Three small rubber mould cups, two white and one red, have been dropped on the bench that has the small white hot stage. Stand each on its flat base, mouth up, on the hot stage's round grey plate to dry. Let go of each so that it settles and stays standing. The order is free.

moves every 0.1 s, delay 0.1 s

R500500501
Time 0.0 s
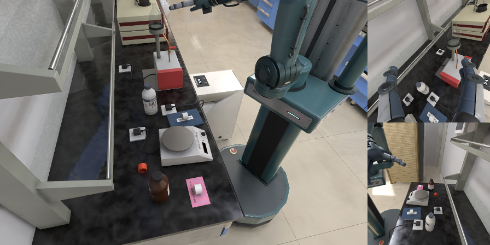C546 R500568463422541547559523577106t500437622i510562623m490562623e568525389

R500502501
R500508501e500508500
R500516501e500517500
R500523501e500522500
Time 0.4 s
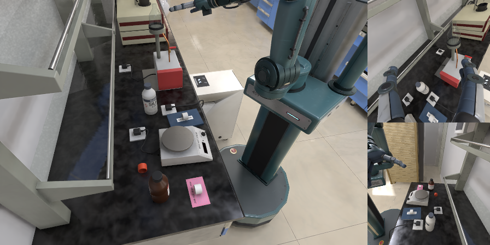C546 R500572464422541547559523577106t500437622i510562623m490562623e568528389

R500528501e499522502
R500525501e500521501
R500522501e500521500
R500521500e500521499
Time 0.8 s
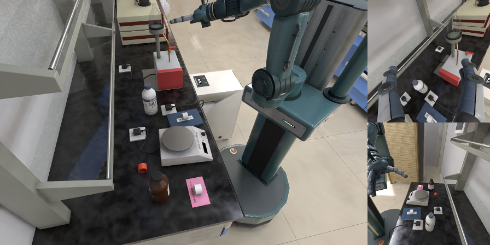C546 R500582464422541547559523577106t500437622i510562623m490562623e568538389

R500520500e500521499
R500520501e500521500
R500519501e500521500
R500515501e501521498
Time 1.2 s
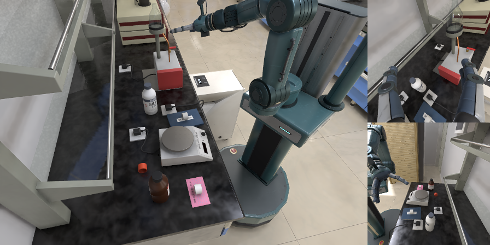C546 R500591464422541547559523577106t500437622i510562623m490562623e568547389

Re501513498
hold
hold
hold
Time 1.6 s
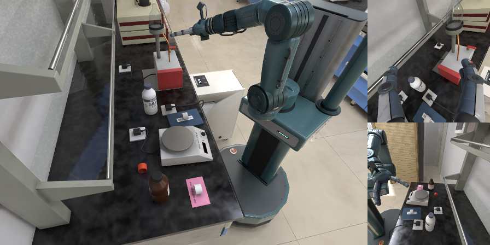C546 R500593464422541547559523577106t500437622i510562623m490562623e568550389

hold
R500501500500500498500t500503500i500497500m500497500
R500502499501500495500t500512500i500489500m500489500
R500504498502499491500i500488500m500488500
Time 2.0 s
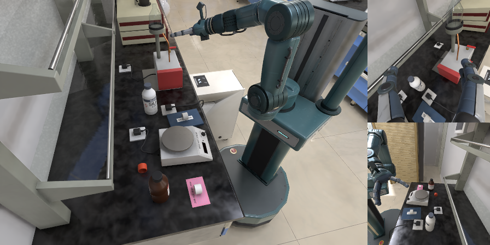C546 R500593463423543547559522578106t500438623i510561623m490561623e568550389

R499506496502498488500t500510499i500489499m500489499
R498509494501496485500t500508499i500490499m500490499
R498512491500494483500t500506500i500496500m500496500
R498516489498491481500t500505500i500499500m500499500
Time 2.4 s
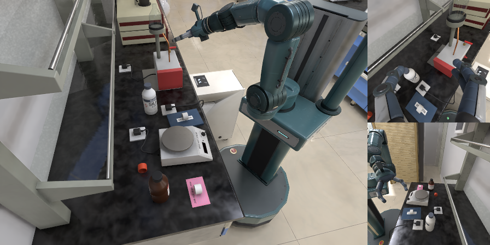C546 R499597460431558544558506581079t500452622i510546623m490546623e568550388

R498521487495488479500t500505502i500492501m500492501
R498528483492484477500t500497500i500497500m500497500
R498533480490482475500t500501500
R497537477488482475500t500510500i500492500m500492500
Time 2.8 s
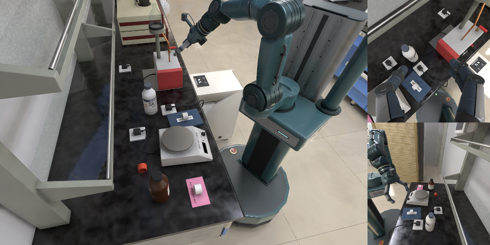C546 R499609452447582524539498592075t500453623i510542623m490542623e562550394

R497541475489483476500t500526498i500481499m500481499
R496543474492485476500t500503500i500498500m500498500
R496544473496486476500t500493499i500507500m500507500
R496544474501488475500
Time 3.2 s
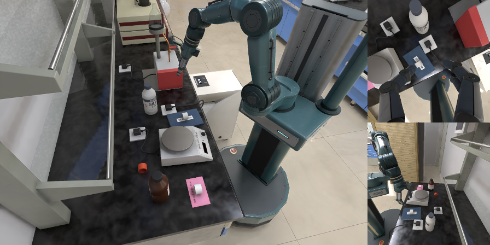C546 R498628441478597505517499599057t500464623i510535624m490535624e551554402

R497542476506489474500
R497539479508489473500
R497537481507488473500
R498535485505488474500
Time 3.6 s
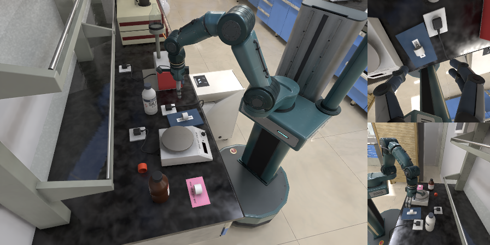C546 R497645431516598514497486599072t500456622i510543624m490543624e534562403

R499534488503488475500
R499532492499489476500
R500530495495490479500
R501525498494493484500
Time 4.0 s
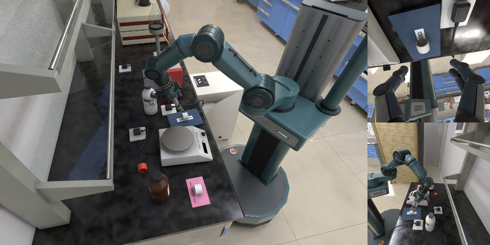C546 R497659427547586519476491597072t500456622i510543624m490543624e517577404

R502520499494495489500
R502512500496497495500
R501506500498499498500
hold
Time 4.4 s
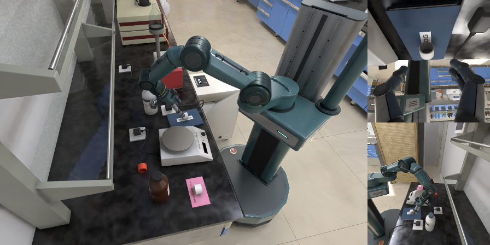C546 R497665427555582517471500596072t500456622i510543624m490543624e511584406

hold
hold
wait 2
R502499500
hold
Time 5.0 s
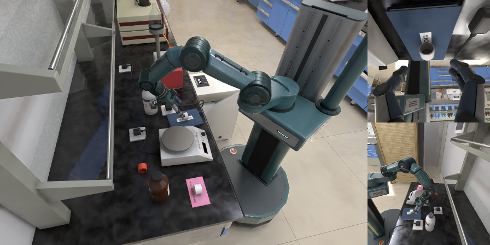C546 R497665427555582517471500596072t500456622i510543624m490543624e511584406

hold
hold
R502505501t500510500i500493500m500493500
R503510502t500514500i500489500m500489500
R505516503i500489500m500489500
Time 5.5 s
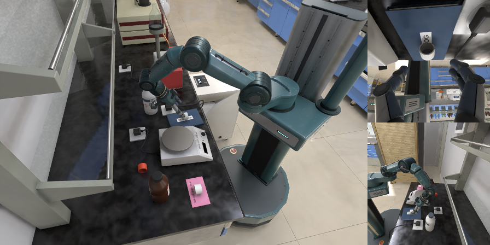C546 R498666427555582517471500596066t500460622i510540624m490540624e511585406

R506520503t500507500i500489500m500489500
R506520503t500503500i500488500m500488500
R506518503t500509500i500488500m500488500
R505513502t500506499i500497499m500497499
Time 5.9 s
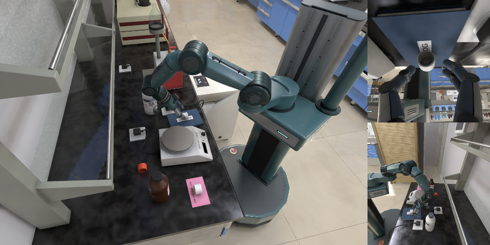C546 R500674429555582517471500596043t500470622i510527624m490527624e510590408

R503508501t500502500i500497500m500497500
R502504500t500502499i500497499m500497499
R502502500t500508498i500492498m500492498
Rt500515496i500488497m500488497
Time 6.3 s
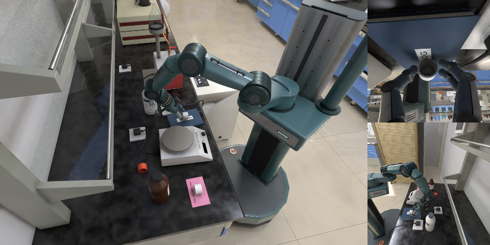C546 R501678429555582517471500596033t500475622i510522623m490522623e509591408

Rt500516495i500487496m500487496
Ri500490497m500487496
Rt500513496i500492498m500485496
Rt500510497i500494499m500488497
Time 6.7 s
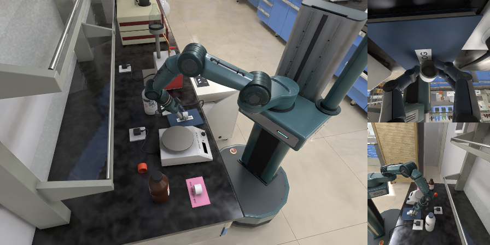C546 R501678429555582517471500596023t500480621i510515621m490520622e509591408

Rt500507498i500497500m500491498
Rt500504499i500499500m500494499
Rt500502500i500502501m500496499
R500499500t500500501i500503501m500497500
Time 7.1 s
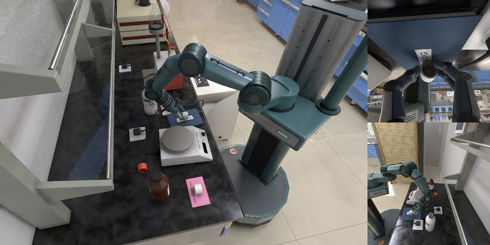C546 R501678429555582517471500596022t500481621i510515622m490519623e509591408

R500495500t500499501i500504501m500498500
R500488500
R499479499t500499500i500502500m500499499
R497471497498499500500t500501500i500499500m500497499
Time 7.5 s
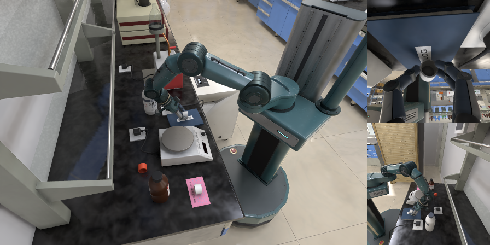C546 R501675429555582517471500596026t500479622i510518623m490519623e510588408

R496466492493497502500i500499500
R496464487488496504500m500498500
R497467481481494506500t500501500
R497473477476491509500
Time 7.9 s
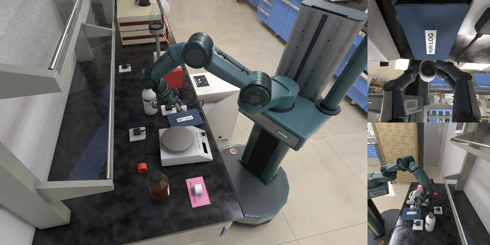C546 R499661424551586508466511594026t500478622i510517623m490519623e516577407

R497479475474489512500
R497484474473488514500
R498488474473488516500
R498491475474488518500
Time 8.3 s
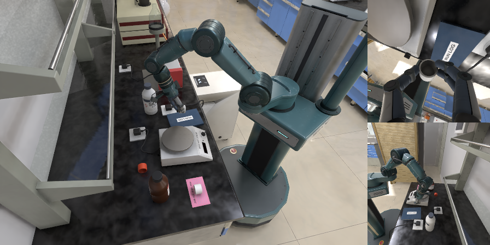C546 R497652413535592481447537577026t500478622i510517623m490519623e523569407

R499494476476489520500e516492501
R499496477478489521500
R500498480480489522500
R500500482481490523500
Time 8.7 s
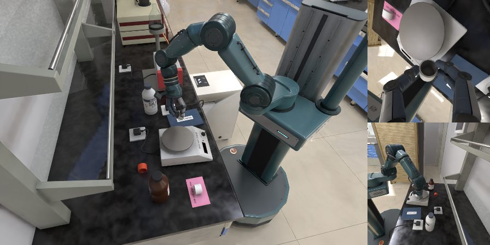C546 R496650401514587454425540552026t500478622i510517623m490519623e529566408

R500501485482490524500
R500502488484491524500
R501503491486493524500
R502504494488494522500
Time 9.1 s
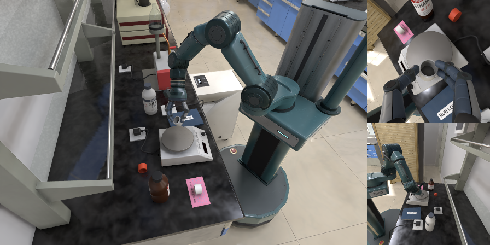C546 R495651395493574433408521533027t500478623i510517623m490519623e532567412

R502504497491495519500
R501504499493497514500
R501503500496498509500
R501501500498499504500
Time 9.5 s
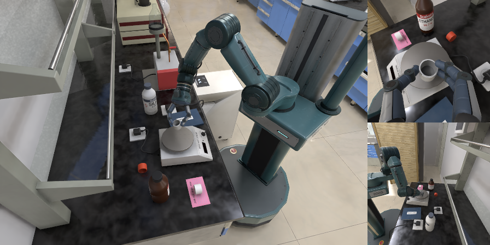C546 R495652393480562424404502526027t500478623i510517623m490519623e532570416

R501500500
hold
hold
R501503500499499502500
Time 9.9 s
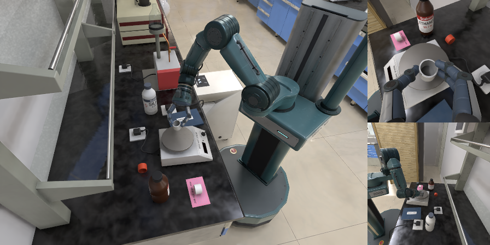C546 R495653393480561423403500526027t500478623i510517623m490519623e532571417

R502506501497498503500
R502509502495498504500
R502510502494498505500
R502509501496499504500
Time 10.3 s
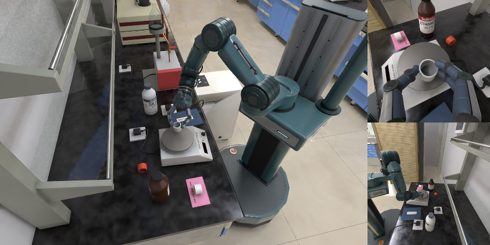C546 R495656393479554419403496523027t500478623i510517623m490519623e529575421

R501507500497499502500
R501505500
R501504501
hold
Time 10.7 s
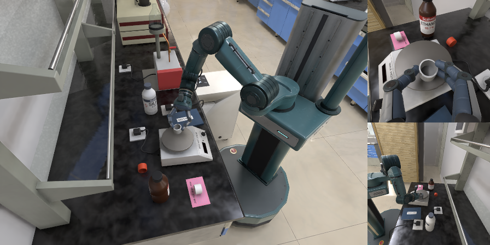C546 R495659393478552417403495522027t500478623i510517623m490519623e528578423

hold
hold
R500501500t500501500m500499500
Rt500499500m500499500
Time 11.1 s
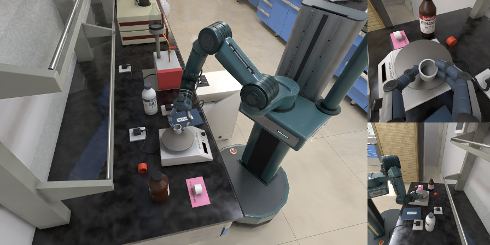C546 R495659393478552417403495522027t500477623i510517623m490519623e528579423

R501501500t500498500i500502500m500502500
Rt500497500i500503500m500503500
Rt500496500i500505500m500505500
Rt500493500i500511500m500509500
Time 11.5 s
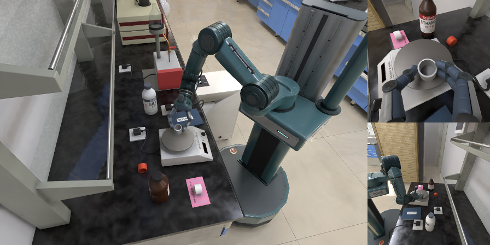C546 R496659393478552417403495522032t500474623i510520623m490522623e528579423

Ri500511501m500509500
R501499500500500501500
Ri500504500
R501498501t500497500i500504500m500504500
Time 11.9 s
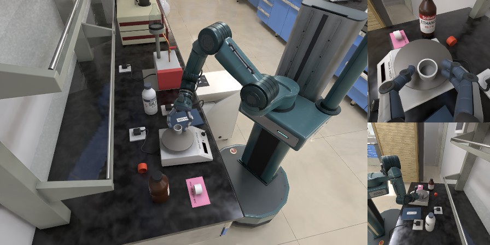C546 R496659393478552417403494522047t500469623i510530624m490530623e528579423

R501494503t500489500i500511500m500511500
R501488504t500487500i500513500m500513500
R502478506
R501470507501498502500t500495499
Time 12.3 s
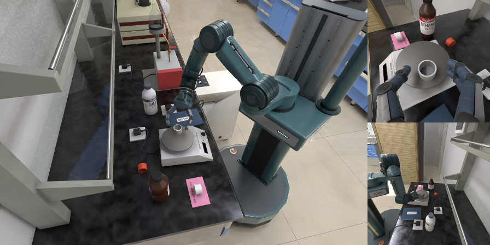C546 R496654395478552417403494522069t500457623i510541624m490541624e530575422

R497468504506494509500
R493469498510489517500
R490475491514485522500
R488481487516482524500
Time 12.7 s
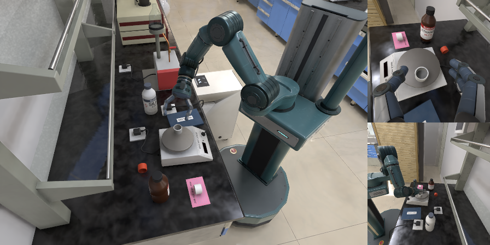C546 R493642395478558422404471506073t500456622i510543623m490543623e535566414

R487486485517479525500
R486489484517478525500
R485492483517477525500
R486494482517476524500
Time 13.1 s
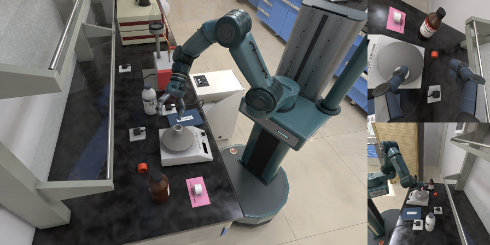C546 R487637388478569431426442466073t500456622i510543623m490543623e538563404

R486496482517475523500
R486498482518474522500
R486500482518474521500
R486501482517473520500
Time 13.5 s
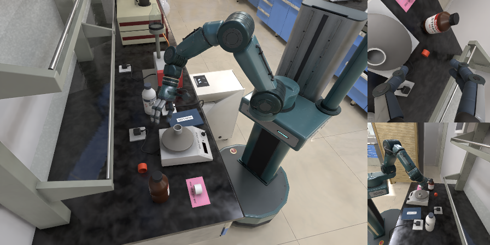C546 R481637380479579442467438428073t500456622i510543623m490543623e539562395

R486502482517472518500
R486504482517471517500
R487505483517471516500
R488506484517470515500
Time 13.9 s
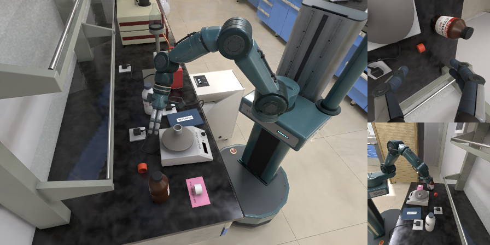C546 R474639372480586454517457411073t500456622i510543623m490543623e536564389

R488508484517469514500
R488510485517469513500
R489512486516468512500e491512485
R490513487516467511500e491513485
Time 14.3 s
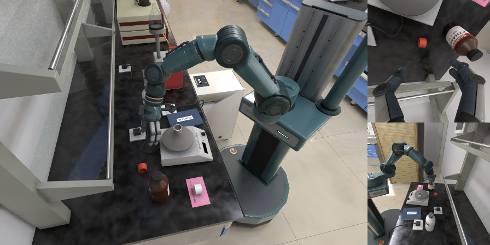C546 R469643365481593467563486424073t500456622i510543623m490543623e533567382

R491514488516467509500e490512486
R492516489516468508500e488513486
R493519491516469506500
R495520492514470505500
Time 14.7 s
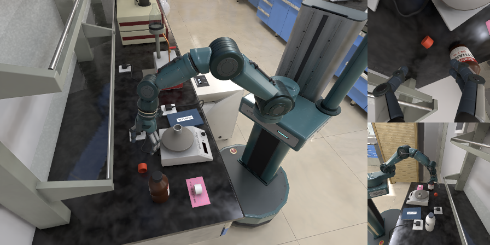C546 R466650360483597481592509462073t500456622i510543623m490543623e528573376

R496518495511475504500
R497516497509480502500
R498514498508484501500
R499514499506486501500e489500500
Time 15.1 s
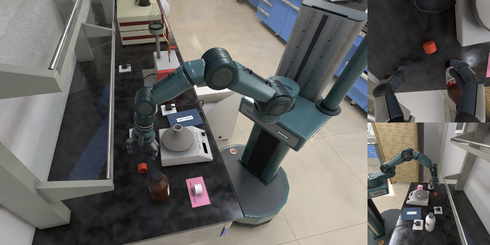C546 R464658358484598490599516496073t500456622i510543623m490543623e525578373

R500515500506487501500e484494505
R499516501506487501500e484497506
R499515501504489500500e487504504
R501513500503492500500e491506501
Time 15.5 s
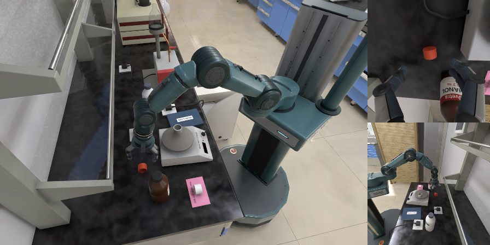C546 R463665358485599495597516516073t500456622i510543623m490543623e518577375

R501508499502495500500e495504501
R501504500
R501501501500499500500
hold
